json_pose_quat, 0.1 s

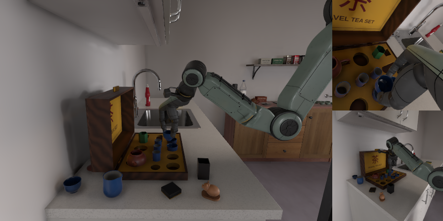R 637 -77 111, 1 1 -100, 54 -84 0, 25, tips 20 26 148, 20 85 150, 8 54 76, -14 52 68. Base. Camera 628 582 354, 3 -97 -23, -100 -3 0
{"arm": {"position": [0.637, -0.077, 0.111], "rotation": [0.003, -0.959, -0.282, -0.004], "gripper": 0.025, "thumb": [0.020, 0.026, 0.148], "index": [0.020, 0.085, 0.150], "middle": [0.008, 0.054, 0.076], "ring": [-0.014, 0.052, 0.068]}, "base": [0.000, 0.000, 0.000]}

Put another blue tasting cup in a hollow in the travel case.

{"arm": {"position": [0.625, -0.037, 0.097], "rotation": [0.008, -0.964, -0.265, -0.002], "gripper": 0.010, "thumb": [0.021, 0.039, 0.146], "index": [0.021, 0.072, 0.147], "middle": [0.008, 0.055, 0.076]}}
